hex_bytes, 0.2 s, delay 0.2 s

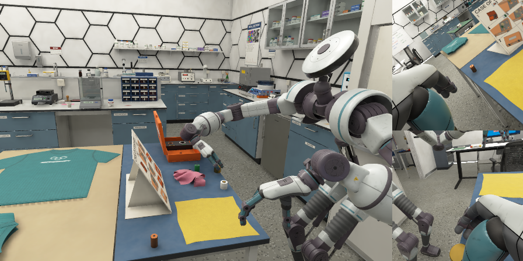R 142 590 1360, 60 79 15, 24 0 -97, 62, tips 21 17 153, 30 99 155, 6 99 155. L 226 475 667, -18 98 0, 98 18 4, 119, tips 22 14 152, 30 -130 154, 6 -130 154. Base. Camera 1445, 1 28 96, 100 -3 0

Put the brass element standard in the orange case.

7D07FC8438008008007B6800800800800800800800800800800800800800800800000800800800800800800800800800800800800
